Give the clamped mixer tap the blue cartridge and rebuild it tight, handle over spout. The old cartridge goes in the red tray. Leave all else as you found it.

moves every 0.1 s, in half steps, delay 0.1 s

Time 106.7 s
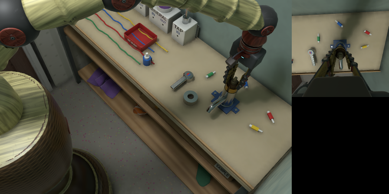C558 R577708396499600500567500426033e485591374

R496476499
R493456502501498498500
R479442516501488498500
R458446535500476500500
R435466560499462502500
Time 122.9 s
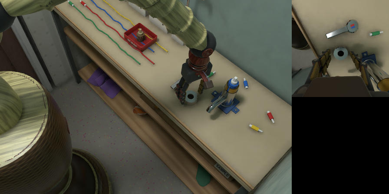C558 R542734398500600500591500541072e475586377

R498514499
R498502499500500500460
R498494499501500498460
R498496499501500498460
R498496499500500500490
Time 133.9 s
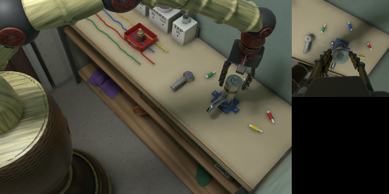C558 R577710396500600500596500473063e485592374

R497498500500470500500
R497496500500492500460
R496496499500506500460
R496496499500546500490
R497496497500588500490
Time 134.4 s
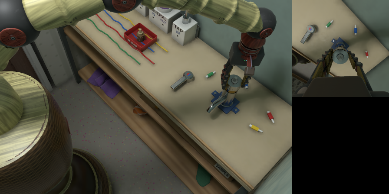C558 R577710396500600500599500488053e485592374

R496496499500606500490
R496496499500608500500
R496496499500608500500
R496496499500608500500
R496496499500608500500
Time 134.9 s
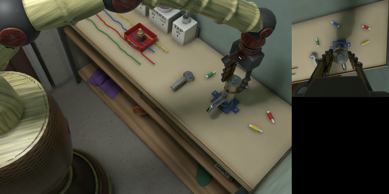C558 R577710396500600500544500410053e485592374

R496496499500610500500
R497496500501610498500
R497496500501608498500
R497496500500608500500
R497496500500608500500
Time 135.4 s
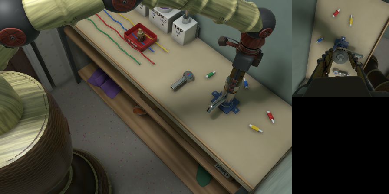C558 R577710396500600500445500417053e485592374

R497496500501608498500
R497496500501608498500
R497496500501610498500
R497496500501610498500
R497496500501608498500
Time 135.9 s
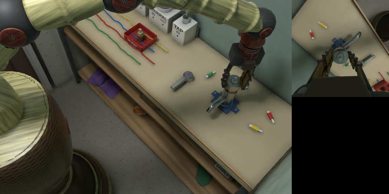C558 R577710396499600499400500505053e485592374

R497496500501608498500
R497496500501608498500
R497496500500602497510
R497496500498568499500
R498496499500530500500
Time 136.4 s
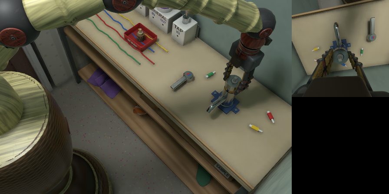C558 R577710396500600500448500586053e485592374

hold
hold
hold
hold
hold
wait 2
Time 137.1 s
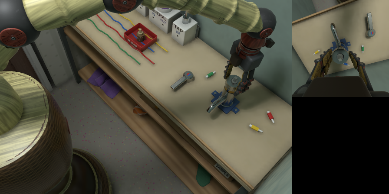C558 R577710396499600500454500589063e485592374

hold
R496494499
hold
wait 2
R498496499500454500500
R498496499500408500500
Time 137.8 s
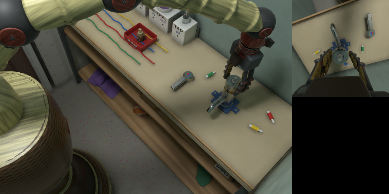C558 R577710396499600500454500589063e485592374

R497496497500394500500
R497496497500392500500
R498496499500392500500
R498496499500392500500
R496498499500392500500
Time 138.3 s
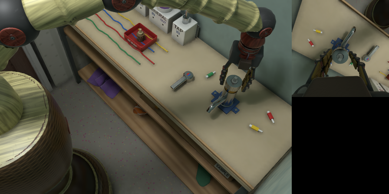C558 R577710396500600500401500514063e485592374

R497496497500392500500
R498496499500390500500
R498496499500392500500
R496498499500392500500
R497496497500392500500
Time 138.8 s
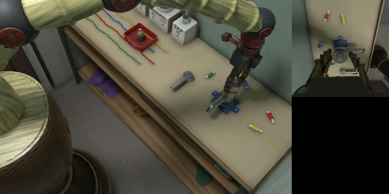C558 R577710396500600500438500422063e485592374

R498496499500392500500
R498496499500392500500
R498498499500392500500
R498496499500392500500
R497496500498392499500
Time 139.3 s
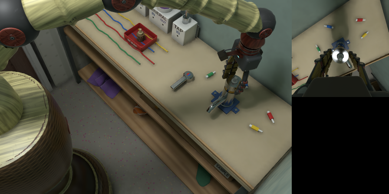C558 R577710396500600500536500407063e485592373

R497496500498392499460
R496496499500392500460
R497496497500398500460
R500496497500432500500
R498498499500470500500
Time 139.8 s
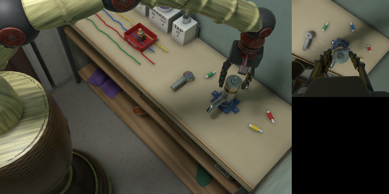C558 R576710396500600500598500481063e485592374

R498498499500492500460
R496498499500506500460
R496498499500546500490
R496498499500588500490
R496498499500606500490
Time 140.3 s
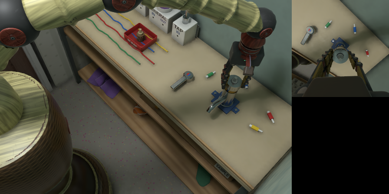C558 R577710396500600500598500480053e485592374

R496498499500610500500
R496498499500608500500
R496498499500608500500
R496498499500608500500
R496498499501608498500
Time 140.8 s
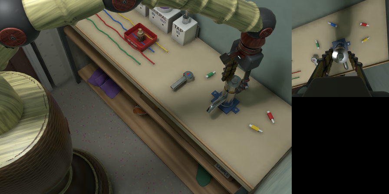C558 R577710396500600500534500406053e485592374

R496498499501610498500
R497498497500610500500
R497498497500608500500
R497498497501608498500
R497498497501608498500
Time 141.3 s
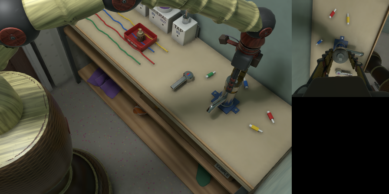C558 R577710396500600499436499423053e485592374

R497498497501608498500
R497498497501608498500
R497498497501610498500
R497498497501610498500
R497498497500608497500
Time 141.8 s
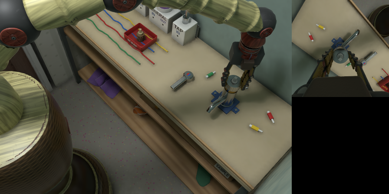C558 R577710396499600500401499515053e485592374

R495498496498608499500
R495498496498602499510
R495498496498568499500
R494496498498530499500
hold
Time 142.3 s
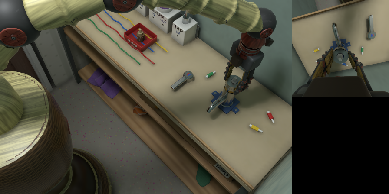C558 R577710396500600500451500587053e485592374

R494496498498492499500
R498496499498454499500
R500496500500414500500
R500498500500396500500
R500496497500394500500
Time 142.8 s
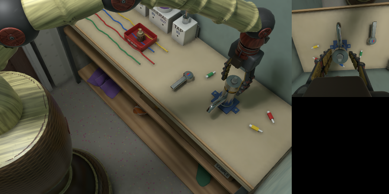C558 R576710396500600500428500569063e485592374

R497496497500394500500
R497496497500394500500
R497496500500394500500
R498496499500394500500
R498496499500396500500
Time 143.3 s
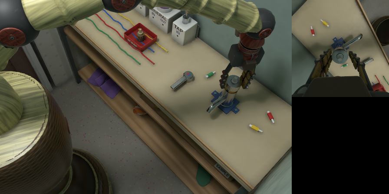C558 R577710396500600500403500475063e485592374

R498496499500396500500
R498496499500394500500
R497496497500394500500
R497496497500394500500
R497496500498394499500
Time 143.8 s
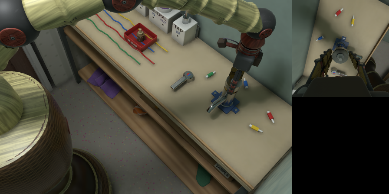C558 R577710396500600500469500405063e485592374

R497498500498394499500
R498498499500394500500
R497496497500394500500
R498496499500394500500
R498496499500394500500
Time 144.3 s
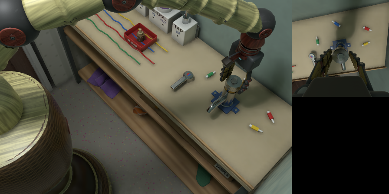C558 R577710396500600500565500424063e485592374

R498498499500394500500
R498496499500396500500
R496496499500396500500
R496496499498394499500
R498496499498394499500
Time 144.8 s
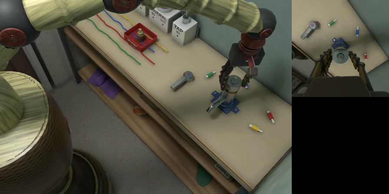C558 R577710396499600500599501514063e485592374

R498496499500394500500
R498496499500394500460
R498496499500394500460
R497496500500400500460
R496496499500434500500
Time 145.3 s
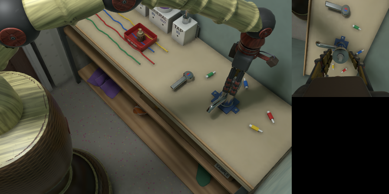C558 R577710396500600499540501591063e485592374

R497496497500472500460
R497496497500492500490
R497496497500500500490
R497496497500500500490
R497496497500500500500
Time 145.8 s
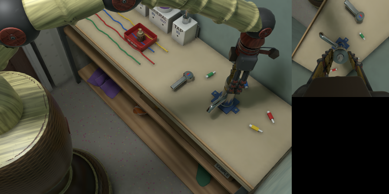C558 R577710396500600500510500599053e485592374

hold
hold
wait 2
R497496497500544500500
R497496497500588500500
R497496497500602500500
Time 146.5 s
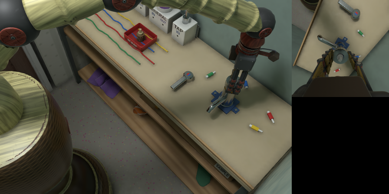C558 R577710396500600499532501595053e485592374

R497496497500604500500
R497496497500606500500
R497496497501604498500
R497496497501604498500
R495496496501604498500
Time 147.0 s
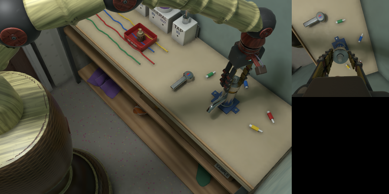C558 R577710396499600500597501526053e485592374

R495496496501604498500
R495496496501604498500
R495496496501606498500
R495496496498606499500
R494496498498604499500
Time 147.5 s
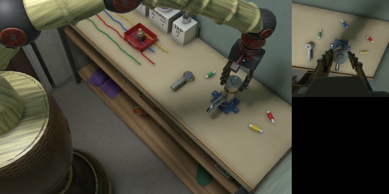C558 R577710396500600500575501434053e485592373

R494496498498604499500
R494496498500604500500
R494496498500604500500
R494496498500604500500
R494496498500604500500
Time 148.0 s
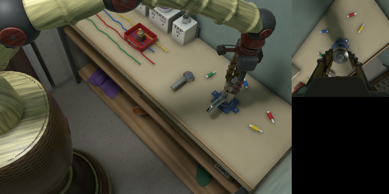C558 R577711396500600500487500401053e485592373

R496496499500604500500
R496496499500604500500
R496496499500604500500
R496496499500606500500
R496496499500606500500
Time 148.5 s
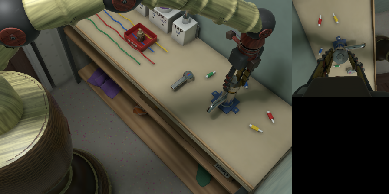C558 R577711396500600500410500456053e485592374

R496496499500600500500
R496496499500576500500
R496496499500550500500
R496496499500538500500
R497496500500538500500
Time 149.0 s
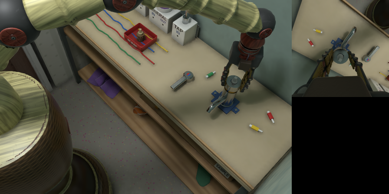C558 R577711396500600499403500526053e485592374

R497496500501538498500
R497496500501538498500
R497496500500540500500
R497496500500500500500
hold
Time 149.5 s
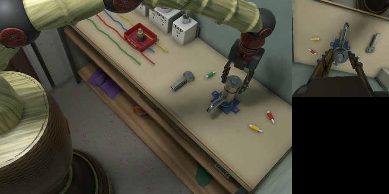C558 R577711396499600500415500553053e485592374

hold
hold
hold
R497496497500496500513
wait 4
R497496500
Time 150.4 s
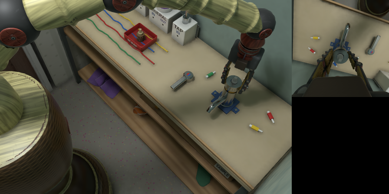C558 R577711396500600500412500548054e485592374

hold
hold
hold
hold
R497470497500486500500
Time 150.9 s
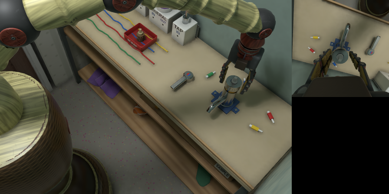C558 R577711396500600500412500547066e485592374

R496444499500470500500
R491426505501444498500
R476430514500422500494
R460458529500410500500
R447496542499408502500
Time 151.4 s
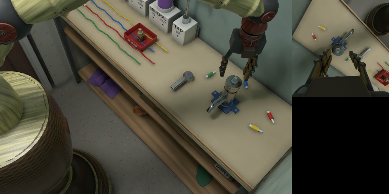C558 R574696398501600500400501500066e480584374

R441516547499406502500
R444514547500406500500
R442512543500408500500
R444510540500408500500
R444514540500408503500
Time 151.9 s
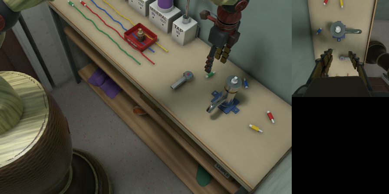C558 R558700411501600500437500422060e473577380

R446520541500408503500
R448532538500408500500
R455542536500406500500
R463558526500406500500
R471574520502410501500
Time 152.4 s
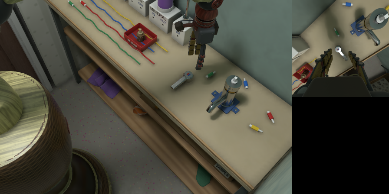C558 R545710422500600499521499402060e468576386

R484574510502424501500
R493568502500442500500
R497548497501468498500
R497530497
R498512499
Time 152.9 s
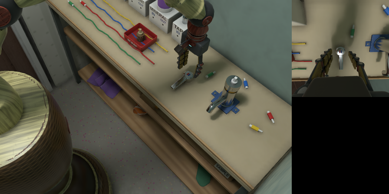C558 R542728425500600500568500427060e472586391

R497502497500500500500
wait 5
R500496497
hold
hold
hold
R498520496501502498500
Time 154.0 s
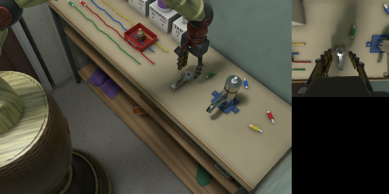C558 R542729425500600500568500427060e472587391

R498542496501504498460
R498546496500502500460
R503532497500500500460
R500516497
hold
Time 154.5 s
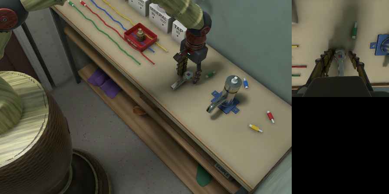C558 R542738424500600500567500426060e475593392

R497494497501500498460
R497496497501500498460
R498496499500500500460
R500498497500500500490
R501498498500500500490
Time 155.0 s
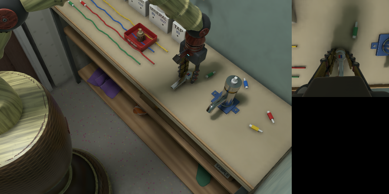C558 R542739424500600500567500426040e475593392

R500498497500500500490
hold
R498494499
R498474499
R498448499
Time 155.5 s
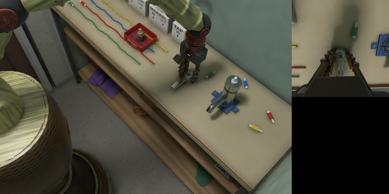C558 R542739424500600500567500426040e475593392

R498420496
R498402496502498501500
R500396497502494501500
R500396497499492502500
R500396497499492502500
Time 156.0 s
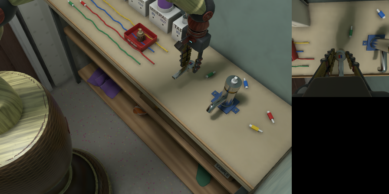C558 R542718424501600501569500427040e469580389

R505396494499492502500
R522408479
R543424460
R563456445
R575486437500504500500
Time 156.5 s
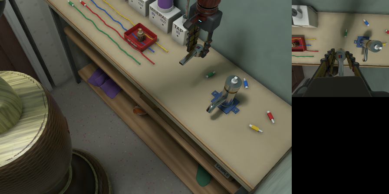C558 R547693420500600500572500431040e464569383

R577502434500506500500
R576504436500506497500
R572502437500504497500
R568502442500504497500
R554502453498504499500
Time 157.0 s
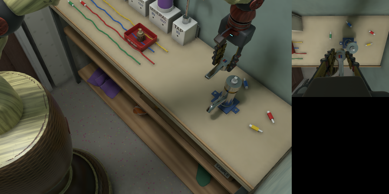C558 R568693403499600501570501428040e476578376

R535500467498504499500
R517498483
hold
hold
hold
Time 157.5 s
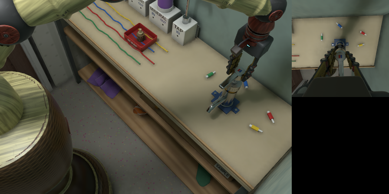C558 R577694396500600500568500426040e481584372

hold
hold
hold
R497496500
hold
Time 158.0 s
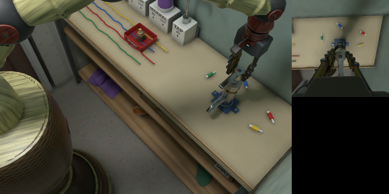C558 R577694396500600500568500426040e481584373

R497496500
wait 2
R498498499
R498502499
R497506497
R496508499
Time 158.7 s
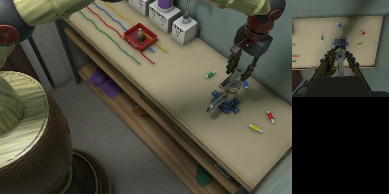C558 R577695396500600500568500426040e482585373

R496508499
R498506499
R498506499
R498506499
R497506500
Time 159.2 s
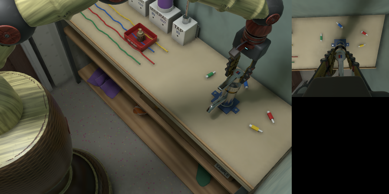C558 R577698396500600500568500426040e482586373

R497506500
R498506499
R498506499
R498506499
R498506499
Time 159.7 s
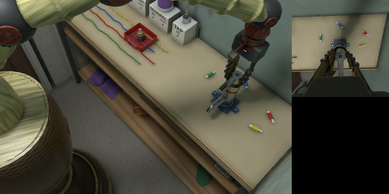C558 R577701396500600500568500426040e483587373

R498508499
R498508499
R498512499
R498516499
R498520499
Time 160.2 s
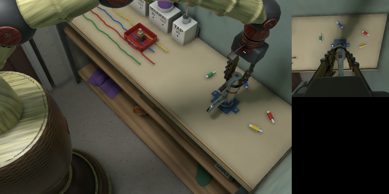C558 R577702396500600500568500426040e483589373

R498526499
R498528499
R501496498
hold
R498496499
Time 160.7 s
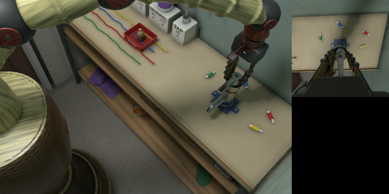C558 R577702396499600500568501426040e484590373

hold
hold
hold
R498494499
R498492499
